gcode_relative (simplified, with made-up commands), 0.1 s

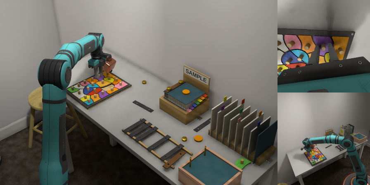R 700 444 32, 0 0 -100, 98 22 0, 26. Base. Camera -379 -1063 1212, 55 60 -58, 72 -70 -4

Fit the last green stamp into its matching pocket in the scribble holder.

G91 G1 X-0.4 Y-0.3 Z4.0
